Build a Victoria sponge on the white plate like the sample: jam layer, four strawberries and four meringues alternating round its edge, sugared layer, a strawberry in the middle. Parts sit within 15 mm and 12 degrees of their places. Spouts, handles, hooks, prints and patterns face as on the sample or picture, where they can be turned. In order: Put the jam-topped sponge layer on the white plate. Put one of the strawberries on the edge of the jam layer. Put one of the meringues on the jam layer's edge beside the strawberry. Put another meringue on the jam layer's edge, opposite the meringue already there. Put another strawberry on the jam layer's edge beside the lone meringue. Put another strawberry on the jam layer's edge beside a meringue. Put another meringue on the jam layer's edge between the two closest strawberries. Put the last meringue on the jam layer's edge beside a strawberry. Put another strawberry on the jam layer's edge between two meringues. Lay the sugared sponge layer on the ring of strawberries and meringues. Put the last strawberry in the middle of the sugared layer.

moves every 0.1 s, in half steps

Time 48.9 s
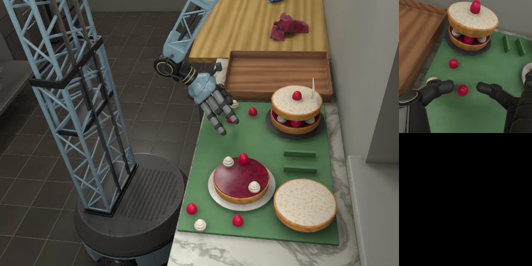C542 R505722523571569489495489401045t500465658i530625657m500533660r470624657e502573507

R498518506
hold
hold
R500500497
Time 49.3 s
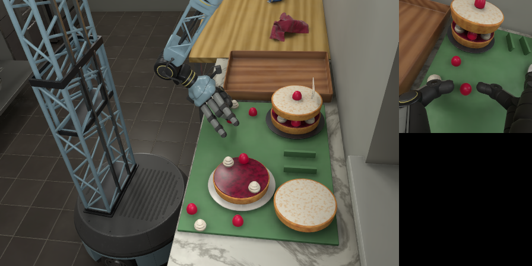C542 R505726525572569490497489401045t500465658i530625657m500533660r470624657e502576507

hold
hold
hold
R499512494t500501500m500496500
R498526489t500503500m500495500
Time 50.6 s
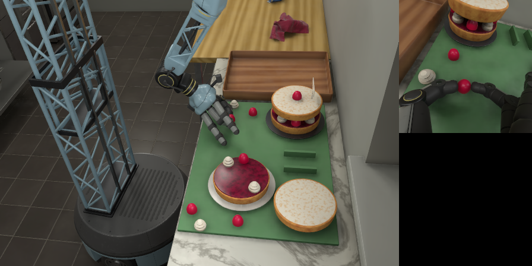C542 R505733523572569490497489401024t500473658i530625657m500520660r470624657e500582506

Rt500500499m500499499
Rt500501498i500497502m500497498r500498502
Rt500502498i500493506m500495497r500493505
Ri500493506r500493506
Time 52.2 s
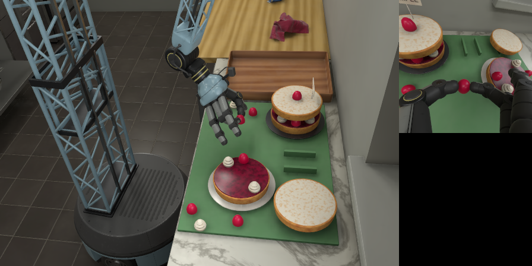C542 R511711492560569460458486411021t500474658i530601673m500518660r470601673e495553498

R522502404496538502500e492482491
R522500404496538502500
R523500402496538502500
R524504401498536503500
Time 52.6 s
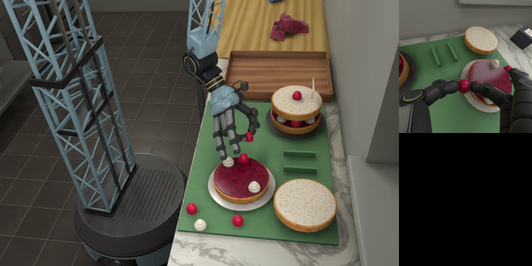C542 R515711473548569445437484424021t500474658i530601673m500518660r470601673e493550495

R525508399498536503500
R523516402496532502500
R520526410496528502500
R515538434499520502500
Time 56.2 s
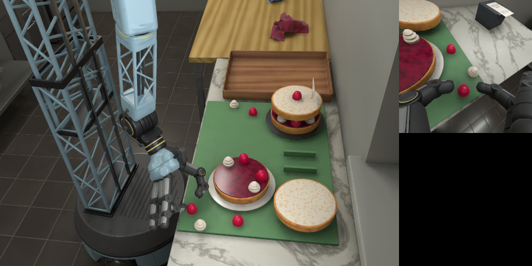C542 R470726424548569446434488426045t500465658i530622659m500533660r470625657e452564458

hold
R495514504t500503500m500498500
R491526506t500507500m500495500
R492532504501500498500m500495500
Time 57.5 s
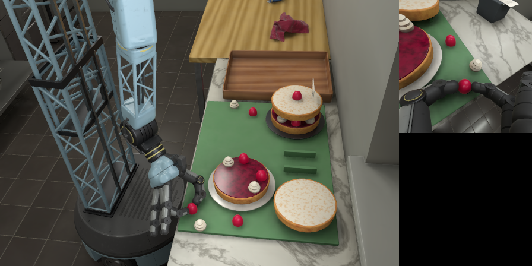C542 R469734425549569446434489426024t500474658i530622659m500521660r470625657e450572457

Ri500495504m500496498
Rt500503499i500494505m500495498r500492506
R500496500i500494504m500496499r500492506e511496506
R500486500i500497502r500492506e511488506
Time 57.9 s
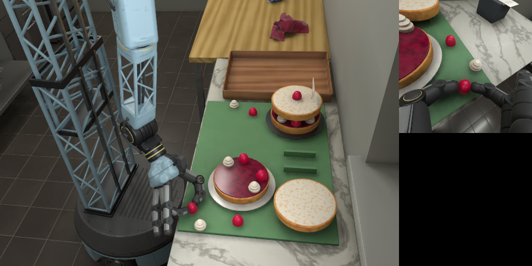C542 R469733425549569447434489426023t500474658i530613666m500520659r470614665e451572458

R503472502500498500500t500503499i500498502m500496499r500492505e506474502
R507454508499492502500t500503499i500494504r500492505
R512442514499482502500i500495503m500495499r500494504
R522446524500474500500t500504499i500499501r500493504
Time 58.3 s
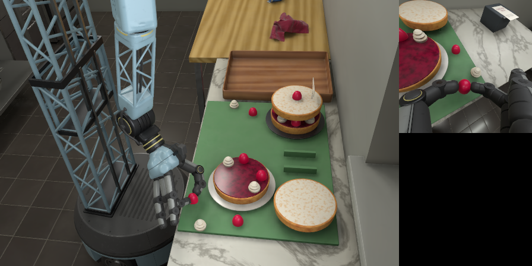C542 R471723427553569450441488420022t500474658i530605672m500519660r470606671e452563458

R530458533501468498500
R534472538501466498500r500497501
R534482538500466500500m500495498r500498501
R536492539500466500500
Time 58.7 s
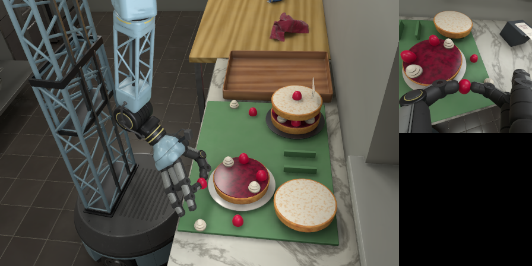C542 R479718436563569465462488408021t500475658i530610669m500519660r470601673e454556460

R540498540501464498500
R543502542501464498500
R542506544500468500500e528506516
R539512542500476500500
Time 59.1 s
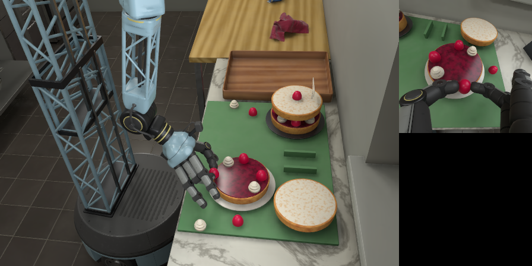C542 R488718445570569481485488402021t500475658i530610669m500519660r470600674e458557462

R530518533500484500500
R517516518500492500500
R504510505
R500504500
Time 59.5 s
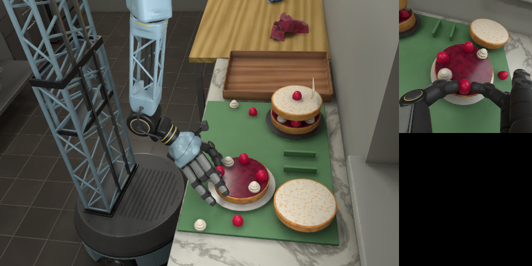C542 R491721448571569485490488401021t500475658i530610669m500519660r470600674e461560463

hold
hold
hold
R500504503t500502499i500501500m500497499
R500508503t500499500m500499500
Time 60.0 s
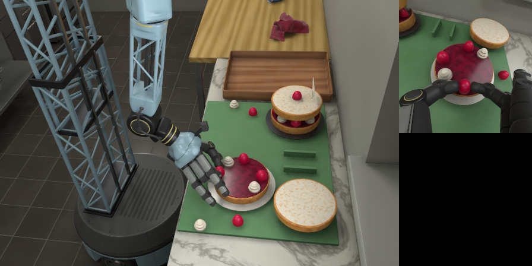C542 R491722449571569485490488401021t500475658i530610669m500519660r470600674e461560463

R500508503m500501500
R500506500t500499500i500500501
Rt500499500i500498502m500501500
R499498502t500498500i500499501m500502500
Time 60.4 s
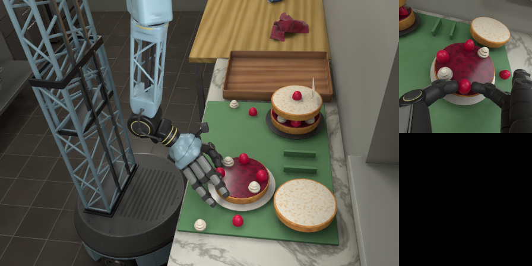C542 R491723449571569485490488401024t500473658i530609670m500521661r470600674e461562463

R500486503t500494501i500501499m500506500r500502499
R503472510500498500500t500491500i500509494m500510499r500513492
R507460530500496500500t500491501i500511491m500511500r500516490
R509454554500494500500t500495500i500509493m500507500r500516489
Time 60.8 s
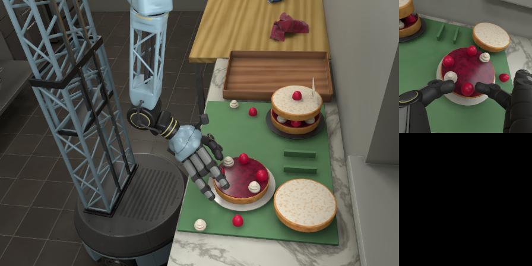C542 R492717453571569486492488401042t500466659i530614666m500531660r470613666e461556464

R514462578500488500500r500513490e528470526
R518474593501486498500t500500499i500505496r500509493e534482528
R519486599501484498500i500505496r500506495e537494528
R519492599500482500500i500505496
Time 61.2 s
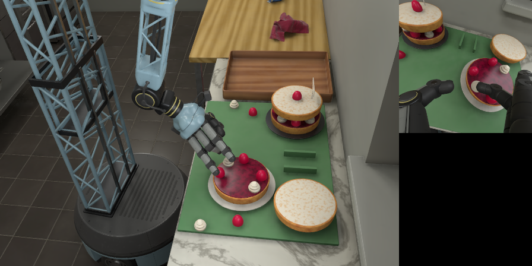C542 R495712470572569492500488401045t500465658i530616665m500532660r470624657e468551470

R518500603502480501500i500505496
R518500603502480501500i500505496r500503497
R519500602501478498500i500505496e540508533
R519500602501478498500i500505495e542510537
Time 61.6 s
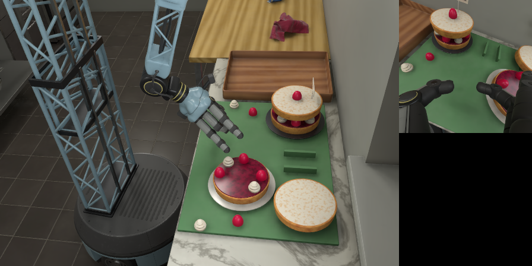C542 R500712495572569504517488402045t500465658i530621660m500532660r470622659e477553477

R519500602500480500500e541508538
R519500602502480501500i500504496e540512543
R519500602503480500500i500503497e542510544
R517502600500480500500i500503497
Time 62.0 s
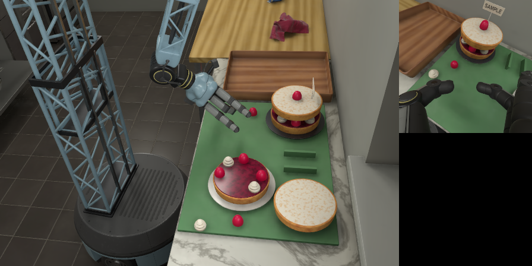C542 R504712518571569515531489406045t500465658i530620661m500532660r470622659e486555486

R517508600500480500500
R519514602502482501500i500503497
R518528593502484501500i500503497e540536550
R515542584501486498500i500503497e536552545
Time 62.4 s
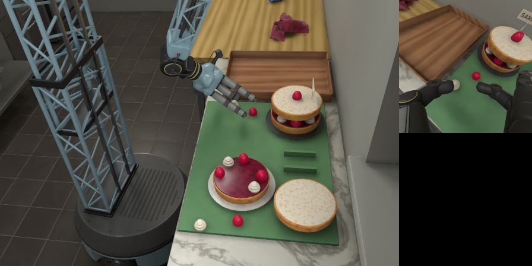C542 R508716539568569524543489411045t500465658i530618663m500532660r470622659e495560496

R510554557501488498500i500503497e524560531
R506554529500492500500
R502538511
R500518503
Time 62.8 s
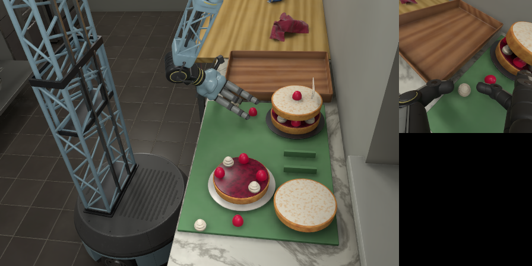C542 R509726545567569528547489413045t500465658i530616665m500532660r470622659e498571501

hold
hold
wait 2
R501512496t500504501i500509492m500498500r500502498
R500526493t500507501m500495500
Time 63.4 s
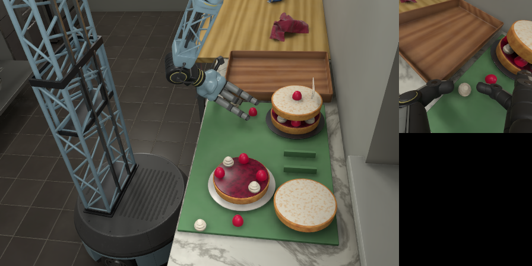C542 R509727545567569527547489413044t500465658i530616664m500532660r470622659e498572501

R500532493t500506500m500495500
R500530497t500505500m500495500r500503497
R500520500t500504500m500495500
R499512502m500495500
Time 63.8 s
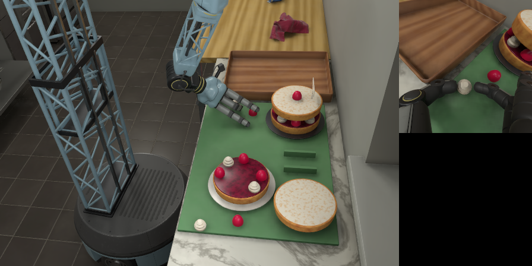C542 R509733544567569528547489413032t500472658i530620661m500526660r470621660e498578500

Rt500503500m500495500
Rt500503500m500495500
Rt500503499m500495500
Rt500500499m500498499
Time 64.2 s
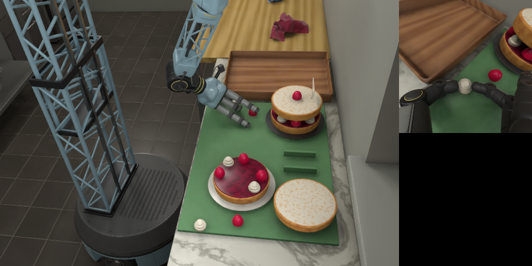C542 R509734544567569527547489413025t500474659i530620661m500522661r470621660e498579501

Rt500501498i500502499m500495497r500501499
Rt500502498i500497502r500496503
Rt500504498i500495504m500494498r500494505
Ri500492506r500494505
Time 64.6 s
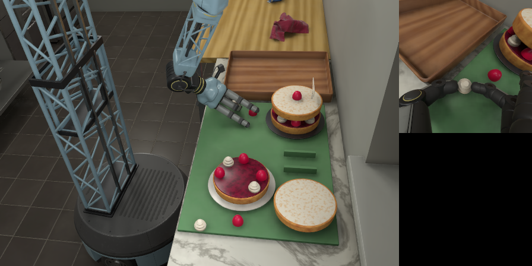C542 R509733543567569527547488413025t500473658i530617663m500521660r470618663e498579501

R499498502i500492506r500494504
R500488500i500492505r500494504
R501472496502502501500i500494504
R502450487502508501500i500494503r500493505e499448494
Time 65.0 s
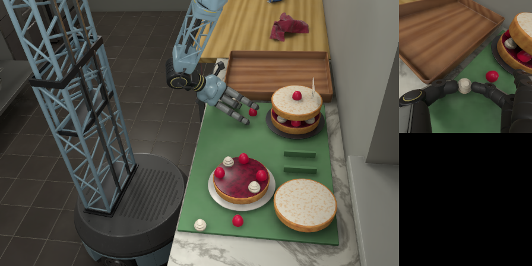C542 R509729543567569526546489412025t500473658i530608670m500521660r470612667e498576500

R504432471500514500500i500494503r500493505e497434490
R505434446497522500500
R509446424497528500500i500495503r500498501
R511460411496534499500
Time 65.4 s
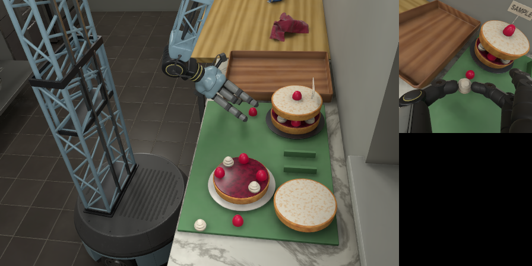C542 R510717532570570515533488406025t500473658i530603672m500521660r470605672e495562496

R511476408496536499500
R510490410496536499500m500495497r500499500e479482474
R511498411496536499500r500498501e484488481
R512500414494536501500r500497502
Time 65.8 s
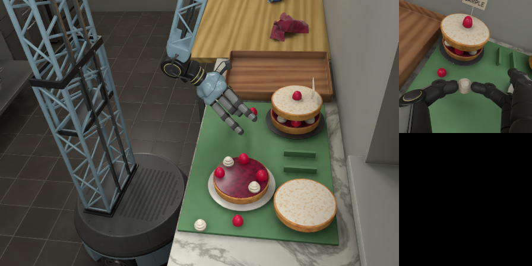C542 R512714512571570495507485401025t500473658i530600674m500521660r470605672e490557490

R512500414494536501500r500496502
R511500416494536501500
R511500416494536501500r500499500
R512500414494538501500r500499500
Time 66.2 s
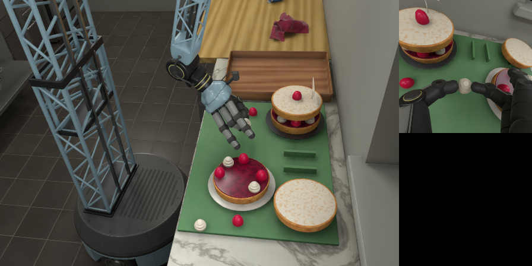C542 R515714493567570474481482403025t500473658i530600674m500521660r470601673e486555486

R513502412494538501500e497496498
R514502408494536501500e498494499
R513504402494536501500e497498498
R513510402494534501500
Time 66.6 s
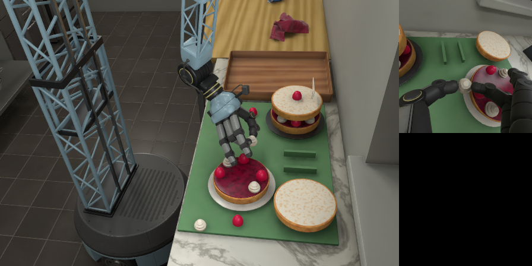C542 R518715473557568455456479413025t500473658i530600674m500521660r470600674e485554485

R513516410496528502500
R510524430497520500500
R506530455497512500500
R503524480499506502500
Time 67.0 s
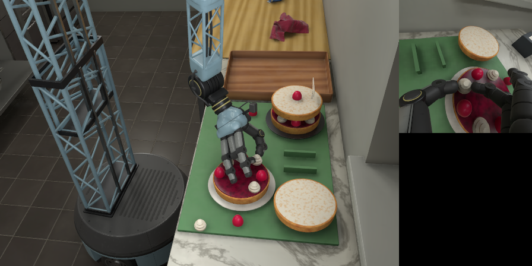C542 R520720456549568445442477421025t500473658i530600674m500521660r470600674e484558483

R499514494
R500506500
hold
hold
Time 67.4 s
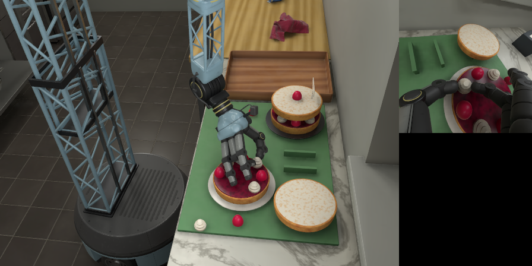C542 R520721456548568445442477422025t500473658i530600674m500521660r470600674e484560483

hold
R502504501t500502499m500497499
R504506501t500501500m500499500
R503506500t500499500m500501500
R503504500
